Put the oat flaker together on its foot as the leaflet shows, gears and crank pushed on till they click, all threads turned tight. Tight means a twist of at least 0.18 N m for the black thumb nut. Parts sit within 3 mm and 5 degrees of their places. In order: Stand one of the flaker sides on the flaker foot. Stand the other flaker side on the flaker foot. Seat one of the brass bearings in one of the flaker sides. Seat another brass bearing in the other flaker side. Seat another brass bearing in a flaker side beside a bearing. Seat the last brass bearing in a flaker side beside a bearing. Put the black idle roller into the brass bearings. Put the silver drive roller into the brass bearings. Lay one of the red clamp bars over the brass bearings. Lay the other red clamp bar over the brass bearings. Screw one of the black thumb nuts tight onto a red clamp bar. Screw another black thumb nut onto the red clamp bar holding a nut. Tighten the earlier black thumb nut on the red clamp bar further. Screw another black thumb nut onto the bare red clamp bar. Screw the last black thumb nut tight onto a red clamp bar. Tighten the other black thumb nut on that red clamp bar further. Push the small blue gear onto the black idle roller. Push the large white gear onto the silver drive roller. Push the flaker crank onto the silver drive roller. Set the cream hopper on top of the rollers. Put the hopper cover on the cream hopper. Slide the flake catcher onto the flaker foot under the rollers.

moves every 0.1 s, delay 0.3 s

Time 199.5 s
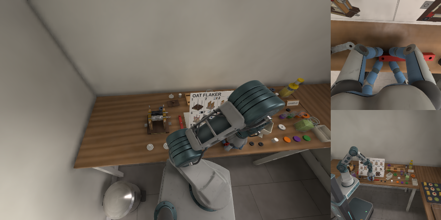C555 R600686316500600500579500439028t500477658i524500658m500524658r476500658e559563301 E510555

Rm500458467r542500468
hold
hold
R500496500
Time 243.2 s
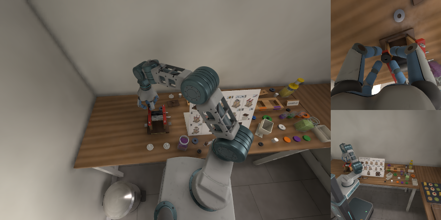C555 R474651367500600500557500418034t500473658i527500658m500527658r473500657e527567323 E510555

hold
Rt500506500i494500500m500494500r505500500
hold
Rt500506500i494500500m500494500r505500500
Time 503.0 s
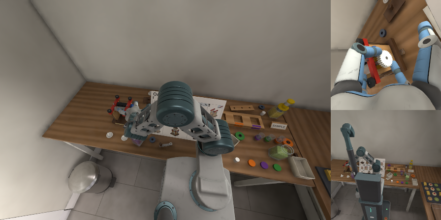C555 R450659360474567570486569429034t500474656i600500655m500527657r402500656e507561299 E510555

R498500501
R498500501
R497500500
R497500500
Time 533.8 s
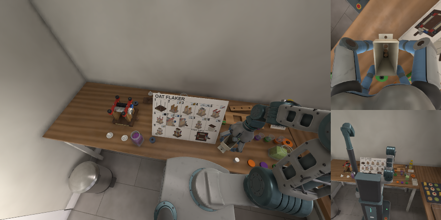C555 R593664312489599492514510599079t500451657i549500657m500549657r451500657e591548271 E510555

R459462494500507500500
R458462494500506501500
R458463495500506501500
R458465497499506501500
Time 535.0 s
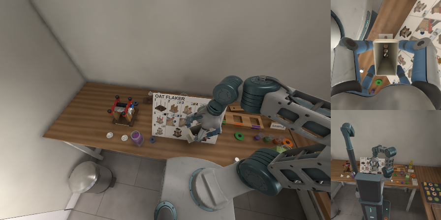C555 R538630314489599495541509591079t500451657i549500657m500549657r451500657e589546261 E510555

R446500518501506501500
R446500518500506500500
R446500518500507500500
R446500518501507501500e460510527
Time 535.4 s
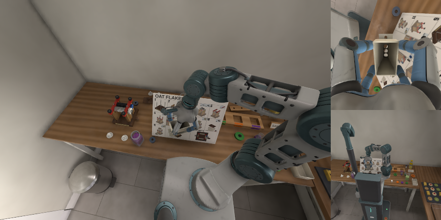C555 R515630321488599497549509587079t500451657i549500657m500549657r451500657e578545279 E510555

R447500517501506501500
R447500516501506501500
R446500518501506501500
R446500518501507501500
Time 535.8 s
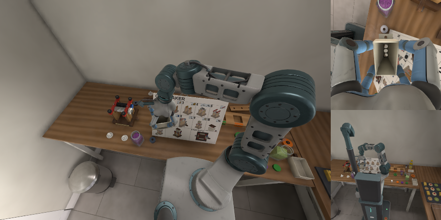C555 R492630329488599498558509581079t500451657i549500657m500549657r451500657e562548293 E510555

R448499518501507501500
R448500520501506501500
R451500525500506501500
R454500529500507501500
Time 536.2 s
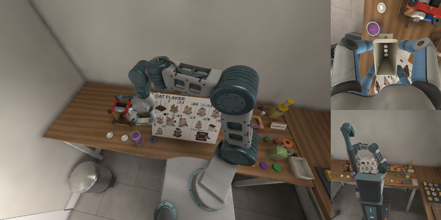C555 R469630336488599499565508575079t500451657i549500657m500549657r451500657e543553304 E510555

R457500534501507501500
R459500538501506501500
R460500539501506501500
R461500538501506501500
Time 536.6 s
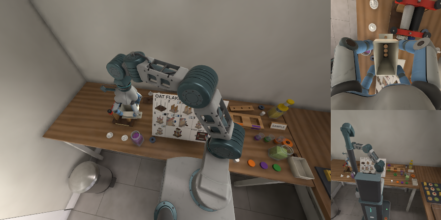C555 R448630347488599500572509568079t500451657i549500657m500549657r451500657e523560314 E510555

R467504532501506501500
R474507525501504501500
R486508515501502501500
R494508507e494511505
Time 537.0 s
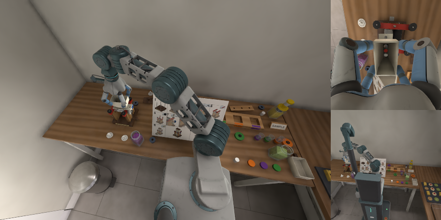C555 R431630363487599502578509562079t500451657i549500657m500549657r451500657e504569325 E510555

R499504503
hold
hold
hold
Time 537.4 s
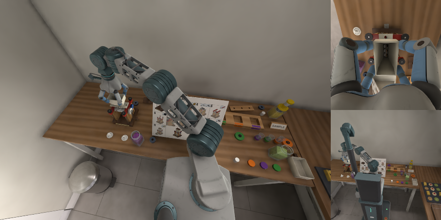C555 R425634368487599503580509559079t500451657i549500657m500549657r451500657e495575329 E510555

hold
hold
R502500500500501500500
R503500501
hold
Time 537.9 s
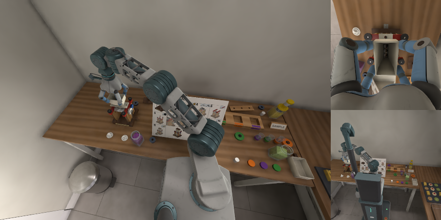C555 R425634368487599503580509559079t500451657i549500657m500549657r451500657e495575329 E510555

R501501501
hold
Ri481499495r518499495
Ri481499495m501481495r518499495
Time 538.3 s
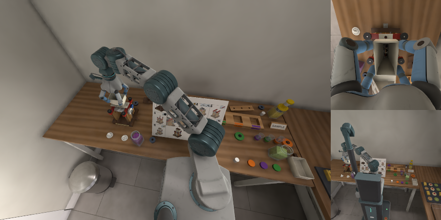C555 R426634369487599503581509559079t500451657i549500657m500549657r451500657e495575329 E510555

Ri481499495r518499495
Ri481499495r518499496
R500500500i481499495r519499496
R500501499500500499500i480499495m501480495r519499496
R500502499i480499495r519499496
R499503500i480499495r519499495
R500503500i480499495r519499495
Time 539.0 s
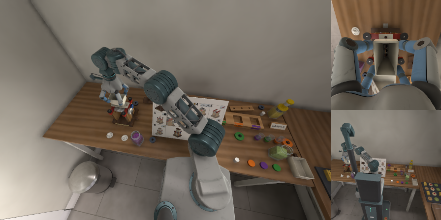C555 R426635369487599503581509559079t500451657i549500657m500549657r451500657e496575329 E510555

R500503500i480499495r519499495
R501502500i480499495r519499496
Ri480499495r519499496
Ri480499495r519499496
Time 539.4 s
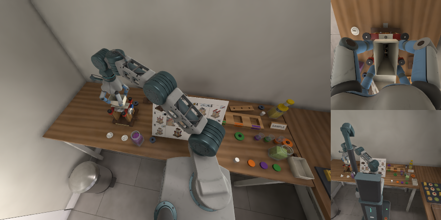C555 R426636369488599503581508559079t500451657i549500657m500549657r451500657e495576329 E510555

Ri480498495r519498495
Ri480498495r519498495
Ri480498495r519498495
Ri480498495r519498496
Ri480498495m501480495r519498496
Ri480498495m501480495r519498496
Ri480498495m501480495r519498495
Ri480498495m501480495r519498495
Ri480498495m501480495r519498495
R501501499i480498495m501480495r519498496
R501504499i480498495m501480495r519498496
R501504500499500499500i480498495m501480495r519498496
R501502500i480498495m501480495r519498495
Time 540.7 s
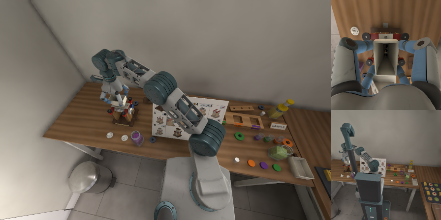C555 R426637369487599503581508559079t500451657i549500657m500549657r451500657e495576329 E510555

Ri480498495m501480495r519498495
Ri481498495m501480495r519498495
Ri481498495m501480495r519498495
Rt500506499i490499498m500490498r510499498
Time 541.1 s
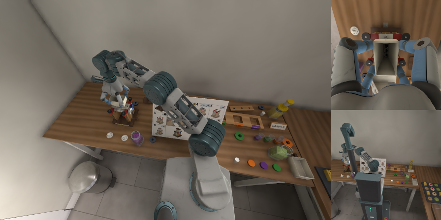C555 R426638369488599502581508559079t500451657i549500657m500549657r451500657e495577329 E510555

Rt500499500i500500501m500499500r499500500
Rt500498500i502500500m500502500r498500500
Rt500496500i504500500m500504500r496500500
Rt500491500i509500500m500510500r491500500
Rt500490500i510500500m500510500r490500500
Rt500493500i507500500m500507500
R500500500t500498500i502500500m500502500r497500500
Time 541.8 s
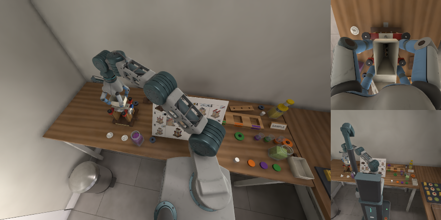C555 R426638369488599502581508559084t500448657i552500657m500552657r448500657e495577329 E510555

hold
hold
hold
hold
R500497500
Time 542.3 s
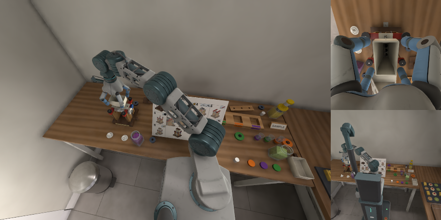C555 R426638369488599502581508559102t500440657i560500657m500560657r440500657e495577329 E510555

R500493500
R500486500
R500478500
R500479500
R500489499
hold
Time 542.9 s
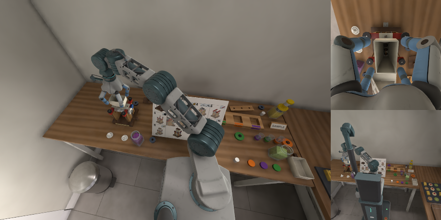C555 R426635369488599502581508559102t500440657i560500657m500560657r440500657e494575329 E510555

hold
R501496501t500507500i494500500m500494500r506500500
R502492502t500513500i488500500m500488500r513500500
R509491508501500500500t500512500i488500500m500488500
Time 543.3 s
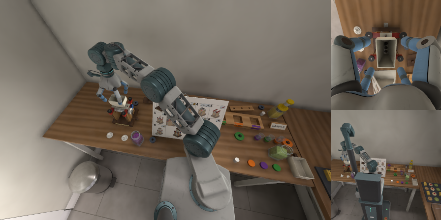C555 R426630368488599502581508558102t500440657i560500657m500560657r440500657e493572329 E510555

R517494515502499501500t500512500i488500500m500488500r512500500
R528502526502498501500t500511500i488500500m500488500r512500500e523510515
R535510533503498501500t500511500i488500500m500488500r511500500e529520519
R538516536503498501500t500511500i488500500m500488500r511500500
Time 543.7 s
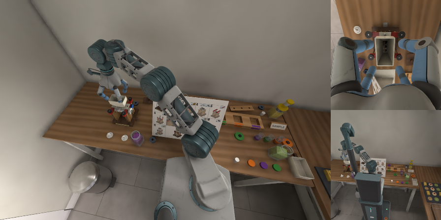C555 R428627370488599503581508559082t500450657i551500657m500551657r449500657e494571329 E510555

R538518535503498501500t500511500i488500500m500488500r511500500
R533525531504498500500t500510500i489500500m500488500r511500500
R529533528504498500500t500503499i494500498m500494498r505500498
R526541524504498501500t500514494i477500490m500478490r522500491
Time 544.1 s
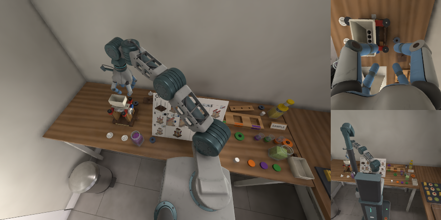C555 R441631383487599507579506561055t500464657i537500658m500537657r462500657e505578336 E510555

R525545523504497501500t500503499i495500498m500495498r505500498
R523547521503497501500t500512495i481500491m500481491r519500492
R522547521503498500500t500495504i509500505m500508505r493500505
R520546519503498500500t500503499i494500498m500494498r506500498
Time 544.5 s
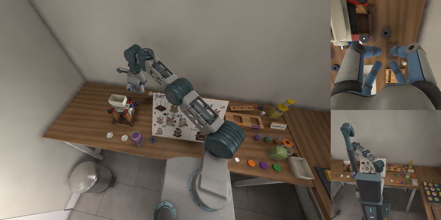C555 R454644395486598512577504564031t500474655i524500655m500524655r474500655e515595341 E510555

R517543515503499500500t500492504i511500506m500511506r490500506
R511533510t500496502i508500504m500509504r493500504
R504523504
R501512502501500500500m500505502e504475498
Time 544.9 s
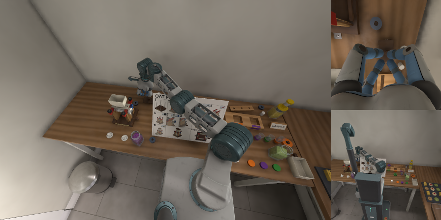C555 R463664404485598515574501567020t500479655i518500654m500517654r481500654e521614342 E510555

Rr498500500e504467497
hold
hold
hold
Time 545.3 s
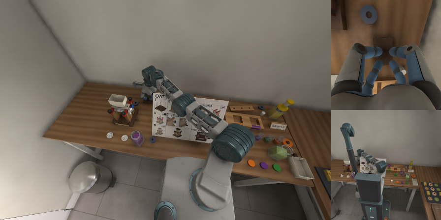C555 R466676407485597517574500567032t500475657i525500657m500525657r475500658e523615341 E510555

hold
R500499499
hold
R499499500
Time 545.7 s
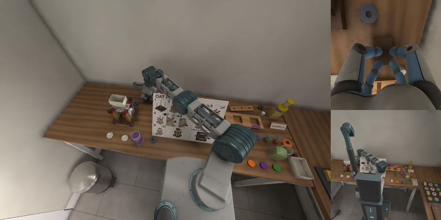C555 R466675407484597517574500567032t500475657i525500658m500526658r474500657e523612341 E510555

hold
R500500500
hold
R501501500
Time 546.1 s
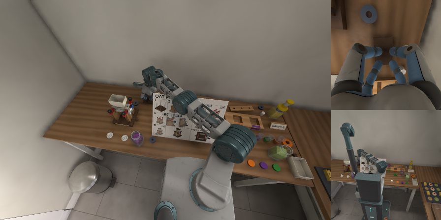C555 R466675407484597517574500567032t500475657i525500658m500526658r474500657e523612341 E510555

R500505500
R500510499500500501500
R501514499
R501514500
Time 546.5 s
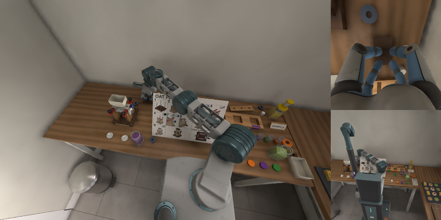C555 R466675407485597517574500567032t500475657i525500658m500526658r474500657e523612341 E510555

R500511500
R499506500
hold
hold
